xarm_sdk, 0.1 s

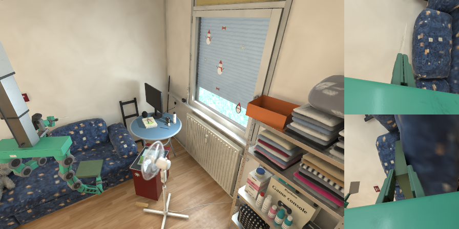R 388 -300 428, 96 26 5, 4 2 -100, 29. L 581 75 1146, 94 -12 -31, -31 4 -95, 0. Base. Camera -1302 -1147 2196, 87 -4 -49, -6 -100 -2
right.set_servo_cartesian([388.4, -300.4, 427.5, -87.2, 0.5, -74.9])
right.set_gripper_position(238)
left.set_servo_cartesian([581.2, 75.4, 1145.5, -108.0, 0.0, -97.1])
left.set_gripper_position(0)
base.move(0.0, 0.0, 0.0)

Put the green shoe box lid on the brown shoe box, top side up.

right.set_servo_cartesian([388.4, -300.4, 435.5, -87.3, 0.5, -74.9])
right.set_gripper_position(0)
left.set_servo_cartesian([581.1, 75.3, 1145.5, -108.0, 0.0, -97.1])
